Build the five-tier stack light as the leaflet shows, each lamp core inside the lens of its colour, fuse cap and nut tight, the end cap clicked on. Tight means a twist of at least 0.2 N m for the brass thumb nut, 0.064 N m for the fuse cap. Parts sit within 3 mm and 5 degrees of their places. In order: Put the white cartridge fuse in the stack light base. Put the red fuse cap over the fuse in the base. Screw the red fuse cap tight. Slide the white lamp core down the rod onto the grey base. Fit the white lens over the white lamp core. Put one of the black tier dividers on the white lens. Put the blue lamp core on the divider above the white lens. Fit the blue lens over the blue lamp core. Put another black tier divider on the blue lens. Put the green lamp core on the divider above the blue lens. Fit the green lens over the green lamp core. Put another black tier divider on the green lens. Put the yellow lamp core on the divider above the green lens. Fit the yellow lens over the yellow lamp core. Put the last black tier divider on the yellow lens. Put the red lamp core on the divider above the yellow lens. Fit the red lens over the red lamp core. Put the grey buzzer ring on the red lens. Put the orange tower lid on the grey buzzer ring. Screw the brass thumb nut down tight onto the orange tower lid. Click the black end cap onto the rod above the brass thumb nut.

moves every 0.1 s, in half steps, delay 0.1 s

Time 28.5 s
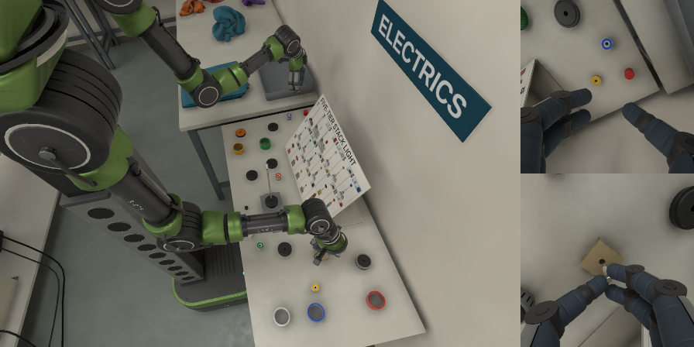C557 R528719322493599513417487554000t500492645i512508647m488504646e433647313 L520690488507599487548508587030t500524645i512477646m488477646e433642436

R437458552500486500500 L528568515506532507500t500500501
R423466564500478500500 L526568514506532507500t500501500
R415476571500474500500 L526570514507532508500
R411484574502474501500 L525572512508530506500
R411492574502474501500 L524572511506526505500
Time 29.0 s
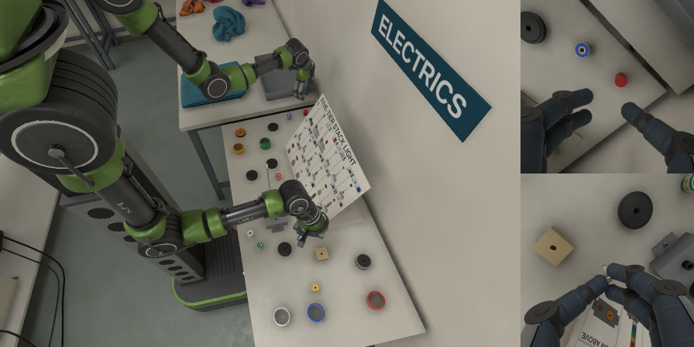C557 R511711336492599511410488541000t500492645i512508647m488504646e419646309 L527707492496600491569509572028t500523645i512478646m488478646e443638441

R411498574502474501500 L522568510505520502500
R412506572502474501500 L516558507504512502500
R416510569502478501500 L509546504
R428512557502484501500 L504528502
R445512543 L502512501501502498500
